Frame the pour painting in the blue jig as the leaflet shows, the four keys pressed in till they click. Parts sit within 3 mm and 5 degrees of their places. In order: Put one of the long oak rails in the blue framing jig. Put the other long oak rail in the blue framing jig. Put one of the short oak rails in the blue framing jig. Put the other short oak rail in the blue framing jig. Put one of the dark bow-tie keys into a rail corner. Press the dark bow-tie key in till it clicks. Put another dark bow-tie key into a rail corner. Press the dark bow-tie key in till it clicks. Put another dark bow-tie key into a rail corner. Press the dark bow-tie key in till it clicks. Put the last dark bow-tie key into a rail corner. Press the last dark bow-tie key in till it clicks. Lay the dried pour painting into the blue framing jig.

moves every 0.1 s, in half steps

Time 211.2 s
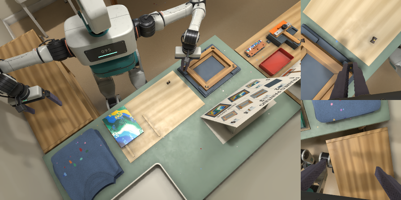C568 R359706328500600500404500473128e303673366 L542732395499600499401500510012e558682467

L538500568503508499500
L523500543503506499500
L510500518
hold
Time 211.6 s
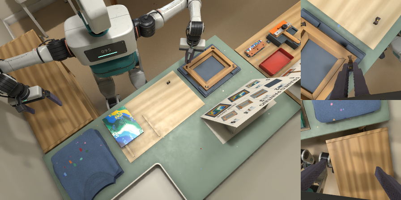C568 R359706328500600500404500473128e303673366 L547732405500600500401500515012e551682479

L500500500
hold
L501502498
L500516496
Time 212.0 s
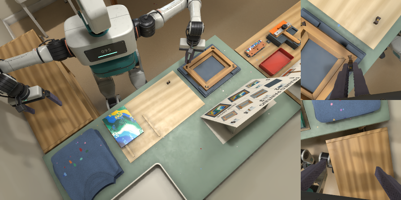C568 R359706328500600500404500473128e303673366 L547732405500600500401500515012e551682478

L499530490500498500500
L497534489
L499530490498498499500
L500522496
